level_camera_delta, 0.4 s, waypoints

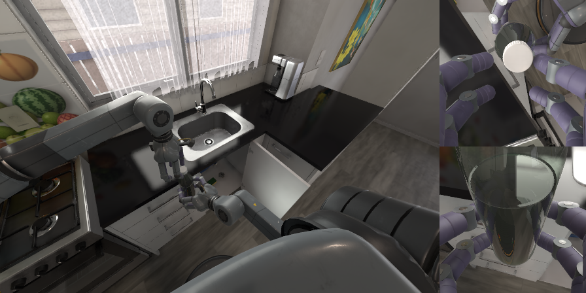R -152 655 341, -71 45 54, 61 0 79, 51, tips 22 -35 174, 22 36 175, -22 37 175, -22 -36 175. L -177 493 341, 0 100 0, 11 0 -99, 45, tips 22 32 175, 22 -32 176, -22 -31 176, -22 31 176. Camera 1606, 0 72 69, 100 0 0

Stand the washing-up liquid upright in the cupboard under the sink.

R500499500500500500485t500521494i500470491m500468490r500531490 L505498496500500500495t500497500i500504500m500504500r500496500
